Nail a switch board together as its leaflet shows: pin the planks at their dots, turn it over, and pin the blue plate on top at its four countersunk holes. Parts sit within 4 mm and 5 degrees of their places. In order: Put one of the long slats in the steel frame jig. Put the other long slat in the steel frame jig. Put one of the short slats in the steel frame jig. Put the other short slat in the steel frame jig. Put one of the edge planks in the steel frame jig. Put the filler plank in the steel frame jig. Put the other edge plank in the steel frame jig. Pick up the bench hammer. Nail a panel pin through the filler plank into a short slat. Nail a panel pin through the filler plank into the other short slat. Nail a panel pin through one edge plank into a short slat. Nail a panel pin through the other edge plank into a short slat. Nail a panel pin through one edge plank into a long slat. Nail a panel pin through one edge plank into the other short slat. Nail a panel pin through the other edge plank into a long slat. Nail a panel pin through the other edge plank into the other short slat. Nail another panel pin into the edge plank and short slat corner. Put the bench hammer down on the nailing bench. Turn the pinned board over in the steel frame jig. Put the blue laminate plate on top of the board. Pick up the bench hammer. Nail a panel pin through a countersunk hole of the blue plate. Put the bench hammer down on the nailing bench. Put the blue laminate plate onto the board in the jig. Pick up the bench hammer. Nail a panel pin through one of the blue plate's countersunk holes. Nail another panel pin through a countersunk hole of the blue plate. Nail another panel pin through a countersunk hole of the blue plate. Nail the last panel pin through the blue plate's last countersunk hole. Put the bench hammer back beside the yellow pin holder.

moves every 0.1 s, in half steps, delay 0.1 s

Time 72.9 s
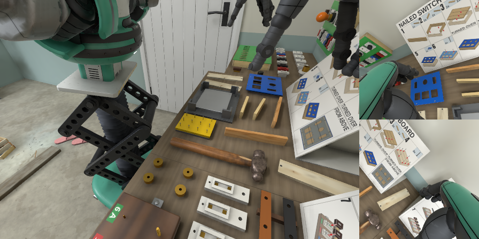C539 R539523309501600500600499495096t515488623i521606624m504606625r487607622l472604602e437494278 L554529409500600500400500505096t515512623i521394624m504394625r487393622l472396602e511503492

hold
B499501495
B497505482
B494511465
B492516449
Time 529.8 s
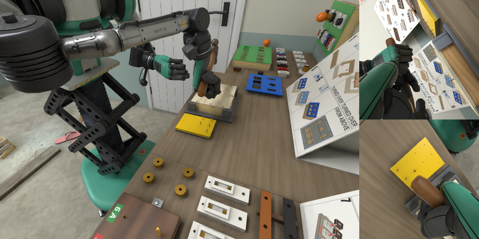C539 R533569366580558489445580524000t519565598i521542563m506540564r490536561l481529555e441523323 L506569407597513520480500598005t518468607i518438608m506457575r490460566l479461559e449578502

R572492540
R537494520511498496500
R514494508
hold
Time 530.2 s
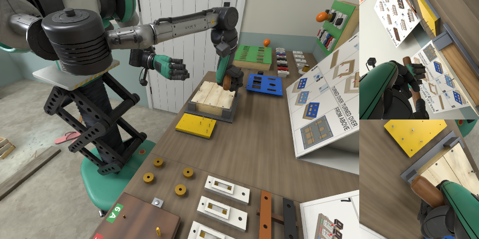C539 R549568375582558495446580527000t519565598i521542563m506540564r490536561l481529555e451523337 L506569407597513520480500598005t518468607i518438608m506457575r490460566l479461559e449578502

hold
hold
R457494483497502501500e484488462
R413490464489504504500e458484427
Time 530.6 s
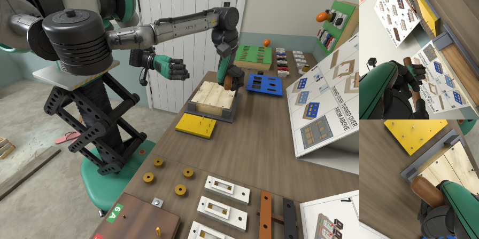C539 R550568375582557495446580527000t519565598i521542563m506540564r490535561l481529555e451523337 L506569407597513520480500598005t518468607i518438608m506457575r490460566l479461559e449578503

R378488449484504506500
R368486447484506506500
R379488452484506506500
R404484465489506506500
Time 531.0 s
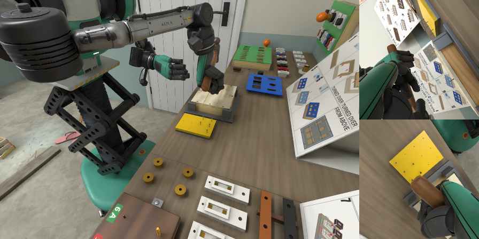C539 R529567366581557485445582518000t519565598i521542563m506540564r490536561l481529555e440520322 L506569407597513520480500598005t518468607i518438608m506457575r490460566l479461559e450578503

R447466492504504502500
R480470506
R495580456480502511500
R493680407449500521500e520546524
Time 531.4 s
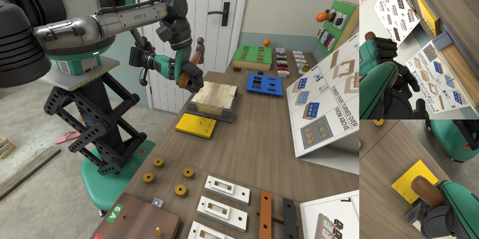C539 R516562363580557481445582515000t519565598i521542563m506540564r490535561l481529555e434518315 L506569407597513520480500598005t518468607i518438608m506457575r490460566l479461559e450578503

R495564467487500510500i500501500m499500500r500503498e506512507
R505378559541500487500i500500499r501504498
R499450523513500495500m499501499
R489612445467498512500i500499499r502503496
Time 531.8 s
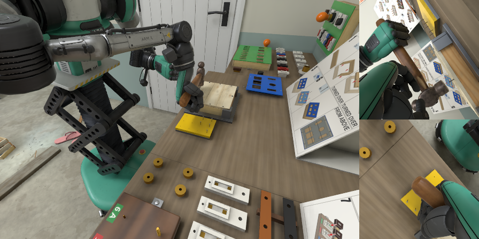C539 R516571358577559476442581510000t519565598i521542564m505540564r490536562l481529555e434520315 L506569406597513520480499598005t518468607i518438608m506457575r490460566l479461559e450578502

R494556473488500508500i500499498m501502498r501502495
R510382557539500486500i499499497m502502498r500502494e492464488
R502452520513502495500
R489612445467500512500i500500499m500500499r497502496
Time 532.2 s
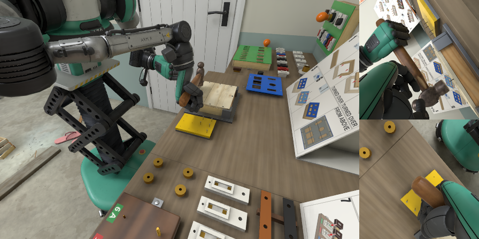C539 R516571358577558476442581509000t519565598i521542563m505540564r492536561l482530555e434520316 L506569406597513520480499598005t518468607i518438608m506457575r490460566l479461559e450578503

R493554477488500508500
R507380558539500486500m499500499r496502496
R502452520513500495500i500499498e501482498
R490612443466498513500m500501498r499502494e516526518
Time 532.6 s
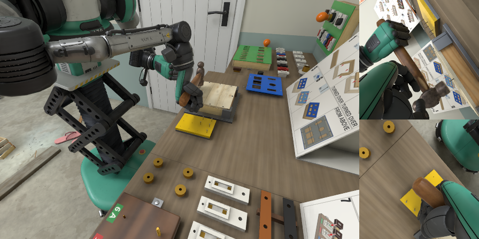C539 R516571358577558476442581510000t519565598i521542564m505540564r489536561l481529555e434521316 L506569406597513520480499598005t518468607i518438608m506457575r490460566l479461559e450578502

R493554475489500506500i500499497r501502494e504512506
R507382558541500487500i500501500m501501500r502503497
R503452519513500495500i500500499m501501499r503504497
R492614444466498513500m501501499
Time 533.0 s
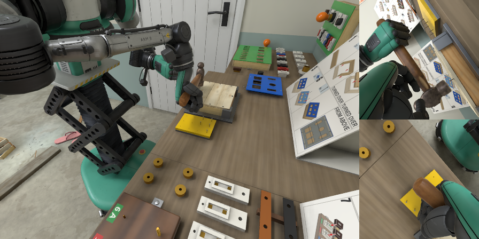C539 R516571358578558476442581510000t519565598i521542563m505540564r490536561l481529555e434520315 L506569406597513520480500598005t518468607i518438608m506457575r490460566l479461559e450578503

R493556475488500508500i499499498r502503496
R507382558539500486500i499499497m501502498e494464489
R502452520511502494500r499502494
R490612443467500512500
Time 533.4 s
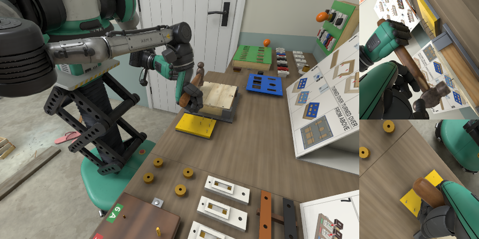C539 R516572358577559476442581510000t520565598i520542563m506540564r492536561l482530555e434520316 L506569406597513520480499598005t518468607i518438608m506457575r490460566l479461559e450578503

R492554474490500507500i501500500m499500500r497502497
R507380558539500486500r496502497
R502452520511500496500i501500499m498499499r496502496e504482502
R492612444466498513500i500499498m499500498r497502495e517526521
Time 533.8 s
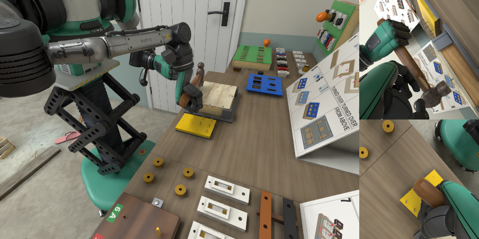C539 R516572358578558476442581510000t520565598i521542564m505540564r490536562l481529555e434521315 L506569406597513520480499598005t518468607i518438608m506457575r490460566l479461559e450578502

R493556475490500507500r499502495e503514503
R506384557539500486500i499499497m501501498r501502494e490470487
R501454518511500494500e501486498
R491612441466498513500i499500500m502501500r502503497
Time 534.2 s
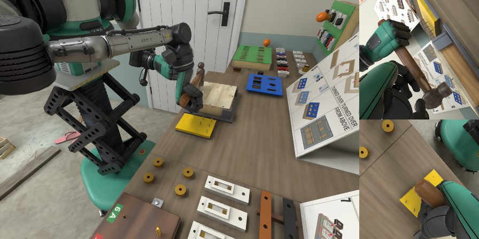C539 R516572358577559476442581510000t519565598i521542563m504540564r489536561l480529555e434520316 L506569406597513520480499598005t518468607i518438608m506457575r490460566l479461559e450578502

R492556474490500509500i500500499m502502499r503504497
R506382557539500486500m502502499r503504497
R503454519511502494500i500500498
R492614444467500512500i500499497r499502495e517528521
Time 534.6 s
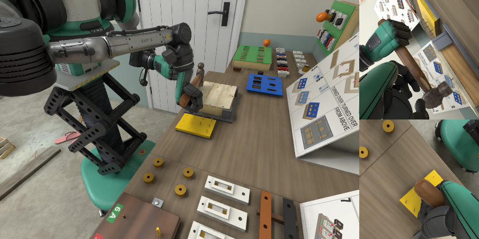C539 R516572358577559476442581509000t520565598i521542563m506540564r492536561l481530555e434521315 L506569406597513520480499598005t518468607i518438608m506457575r490460566l479461559e450578502

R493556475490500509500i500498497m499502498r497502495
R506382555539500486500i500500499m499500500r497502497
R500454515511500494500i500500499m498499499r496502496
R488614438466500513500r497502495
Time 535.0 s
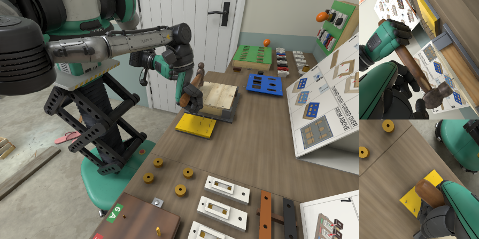C539 R516572358578558476442581510000t520565598i521542563m506540564r491536561l481530555e434520316 L506569406597513520480499598005t518468607i518438608m506457575r490460566l479461559e450578503

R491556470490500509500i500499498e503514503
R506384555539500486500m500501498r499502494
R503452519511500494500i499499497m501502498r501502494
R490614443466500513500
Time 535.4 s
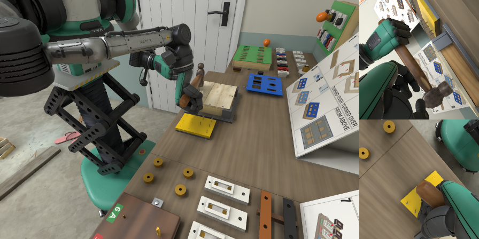C539 R516572358578558476442581510000t519565598i521542563m504539564r489536561l480529555e433520315 L506569406597513520480499598005t518468607i518438608m506457575r490460566l479461559e450578502

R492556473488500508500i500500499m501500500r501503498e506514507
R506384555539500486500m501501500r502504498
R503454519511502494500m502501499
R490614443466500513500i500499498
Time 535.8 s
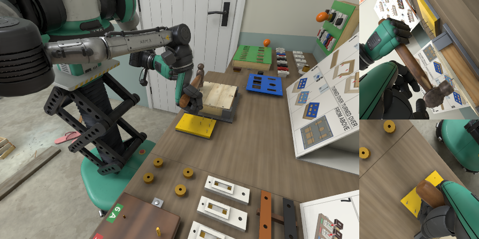C539 R516572358578558476442581509000t520565598i521542563m505540564r490536562l481529555e433520315 L506569406597513520480500598005t518468607i518438608m506457575r490460566l479461559e450578502

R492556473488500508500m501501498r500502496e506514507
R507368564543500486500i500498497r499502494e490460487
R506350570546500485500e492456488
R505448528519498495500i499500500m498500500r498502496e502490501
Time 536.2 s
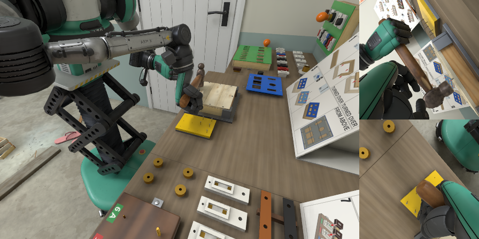C539 R516572358578558476442581510000t520565598i521542563m506540564r491536561l482530555e434520315 L506569406597513520480499598005t518468607i518438608m506457575r490460566l479461559e450578503

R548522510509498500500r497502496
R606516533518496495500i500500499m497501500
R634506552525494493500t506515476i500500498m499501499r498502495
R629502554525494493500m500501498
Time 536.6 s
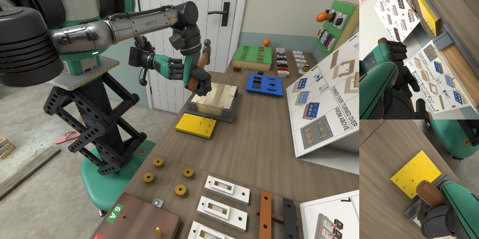C539 R526567365580558484445581518000t519565598i520542564m504540564r490536561l481529555e439520320 L505569407597513520480500598005t518468607i518438608m506457575r490460566l479461559e449578503

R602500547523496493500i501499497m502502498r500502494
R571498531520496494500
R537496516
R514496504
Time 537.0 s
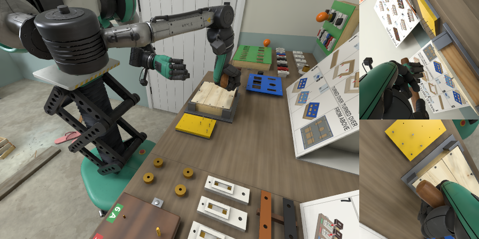C539 R548568375582557493447581526000t519565598i521542563m505540564r490536561l481529555e450522336 L506569407597513520480500598005t518468607i518438608m506457575r490460566l479461559e450578503

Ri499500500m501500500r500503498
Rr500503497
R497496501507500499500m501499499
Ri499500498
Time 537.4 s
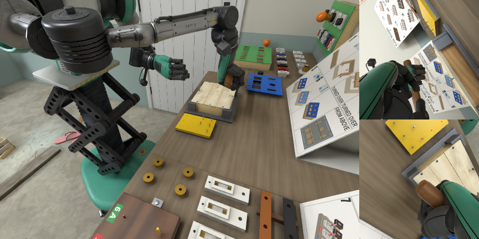C539 R550568375583556494447581526000t519565598i520542564m505540564r491536561l481529555e451522337 L506569407597513520480500598005t518468607i518438608m506457575r490460566l479461559e449578503

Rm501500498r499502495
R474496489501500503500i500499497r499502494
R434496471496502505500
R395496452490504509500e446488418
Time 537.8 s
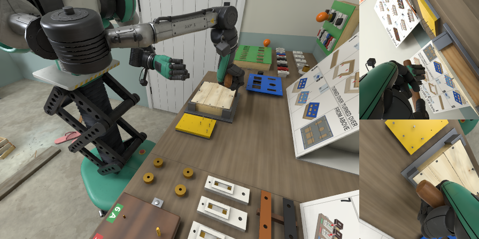C539 R549568375583556494447581526000t519565598i520542563m506540564r490536561l481529555e450522336 L506569407597513520480500598005t518468607i518438608m506457575r490460566l479461559e449578503

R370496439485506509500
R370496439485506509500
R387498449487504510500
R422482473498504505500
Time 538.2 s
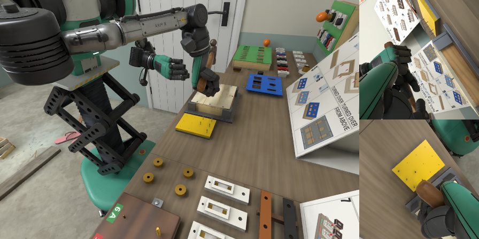C539 R525567363580558484445582517000t519564598i520542563m506540564r490536561l481529555e438520319 L506569407597513520480500598005t518468607i518438608m506457575r490460566l479461559e450578503

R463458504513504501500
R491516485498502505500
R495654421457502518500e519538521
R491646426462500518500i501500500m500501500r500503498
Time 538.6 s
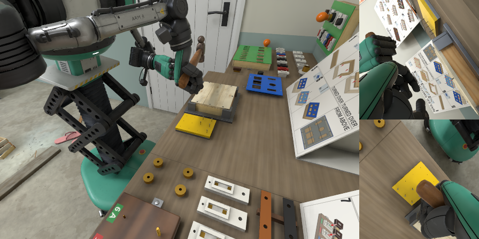C539 R516564360579558480444581515000t519564598i520542563m506540564r490536561l481529554e432519314 L506569407597513520480500598005t518468607i518438608m506457575r490460566l479461559e450578503

R500448526522500494500m499501500r500503497
R500390550535500489500
R493548471482500505500i500500499m499501499
R487614440469500515500t506515477i499499498m500501498r499502495
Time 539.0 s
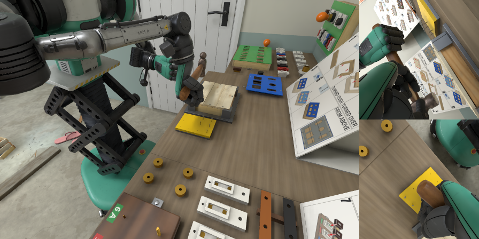C539 R516569357578559478442581512000t519565598i521542564m505540564r491536561l481529555e432519314 L506569406597513520480500598005t518468607i518438608m506457575r490460566l479461559e450578502

R502450525522500494500i499498498m501501498r499502494e496484494
R507390549533500488500e492464488
R496548474482498505500i501500500m501500500r500502497e514510513
R486612446470498513500i500499500r500503497e513532515
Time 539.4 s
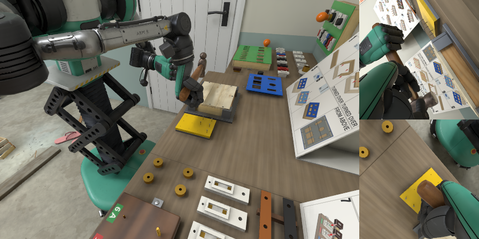C539 R516569357578559478442581513000t519565598i520542563m505540564r490536561l481529554e432519314 L506569406597513520480499598005t518468607i518438608m506457575r490460566l479461559e450578502

R501448529520500494500i500499499
R506390551533500488500m501500498r501502496
R497550472482500505500i500499498r501502495
R488612447470500513500m501500498r500502494
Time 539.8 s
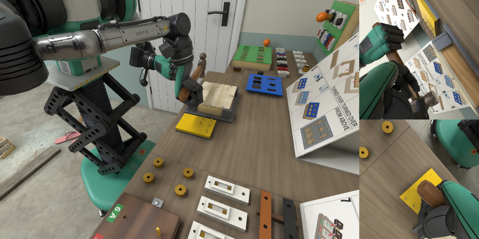C539 R516569357578559478442581512000t519565598i521542564m505540564r490536561l481529555e432519314 L506569406597513520480500598005t518468607i518438608m506457575r490460566l479461559e450578502

R502448529520500494500
R507390553533500488500i500500499m500500499r499502497
R498548475482500505500m499501500r499503497e515506515
R488612447469500515500i499499499r498503497
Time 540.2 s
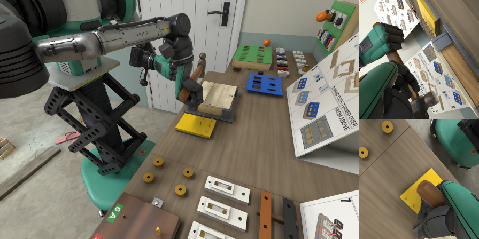C539 R516569357578559478442581513000t519565598i521542564m506540564r491536561l481529554e432520314 L506569406597513520480500598005t518468607i518438608m506457575r490460566l479461559e450578502

R501446527520498494500
R506392551533500488500i499498498m500501498r499502495l501503494
R497550472482500505500i500498497m501501498r500502494
R488612447470500513500
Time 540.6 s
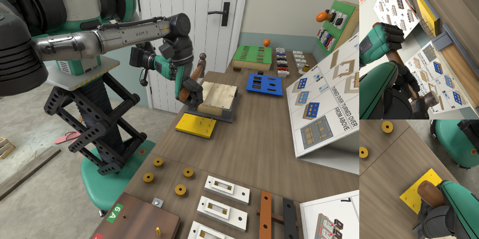C539 R516569357578559478442581513000t519565598i520542564m505540564r489536561l481529554e432520314 L506569406597513520480500598005t518468607i518438608m506457575r490460566l479461559e450578502

R502446529520498494500i501500500m501500500r501503497e498484495
R507388553532500488500i501500499r501503496
R498548475482500505500m501500499r501503496
R488612447470500513500i500499499r501502495
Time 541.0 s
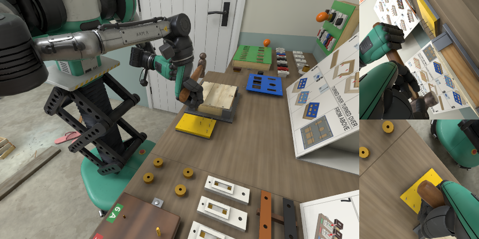C539 R516569357578559478442581512000t519565598i521542564m505540564r491536561l482528554e432519314 L506569406597513520480499598005t518468607i518438608m506457575r490460566l479461559e450578502

R502446529522500494500i499498498m501500498
R505388553533500488500r499502494
R498548475482498505500i499500500m499500500r498502497e515508515
R488612447468498512500m499501500
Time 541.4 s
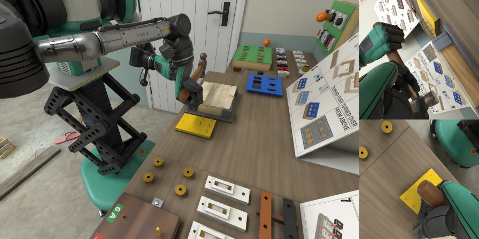C539 R516569356578559478442581513000t519565598i521542564m506540564r491536561l482528554e432520314 L506569406597513520480500598005t518468607i518438608m506457575r490460566l479461559e450578502

R502446529520500494500i500499499m499501500r498503497
R505390553533500488500m500501499
R498548475482500505500i501498497m500501498r499502495
R488612447470500513500m501501498r500502494
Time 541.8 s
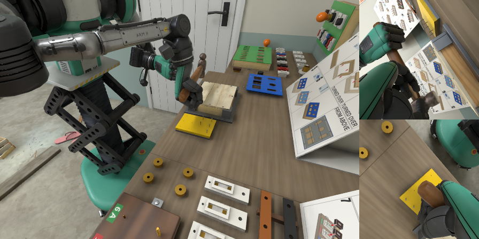C539 R516570357578559478442581512000t519565598i520542564m505540564r490536561l481528554e432520314 L506569406597513520480500598005t518468607i518438608m506457575r490460566l479461559e450578502

R504446530522500494500e498482495
R507388553533500488500i499500499m501500499r501503496e494462489
R498546475483498504500m501500499e515512515
R488610447470498513500r501503497
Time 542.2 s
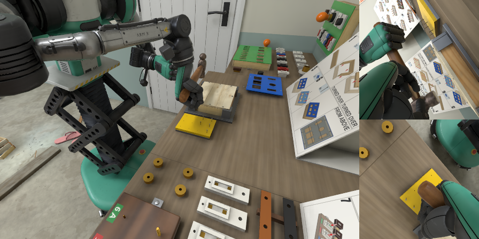C539 R516570357577559478442581512000t519564598i521542564m505540564r490536561l481528554e432519314 L506569406597513520480500598005t518468607i518438608m506457575r490460566l479461559e450578502

R502444529522500494500i499500499m501500499r501503496
R508334582551502483500i499499498m501500498
R505392554532500488500i500499497r500502494
R524496519i501499500m499500500r498502497
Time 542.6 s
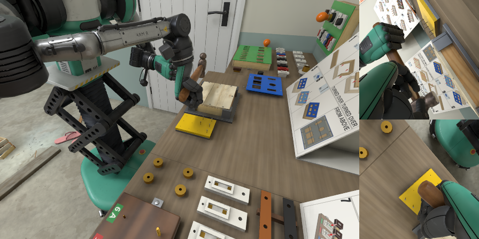C539 R516567358578559480443581515000t519565598i520542563m506540564r491536561l482529554e432520314 L506569406597513520480499598005t518468607i518438608m506457575r490460566l479461559e450578502

R583520530512496499500m499501500r497502496
R628508556522494494500m499501500
R641500568527494492500i501499499r498502495
R620498561526494492500i500498498m500501499e566506583
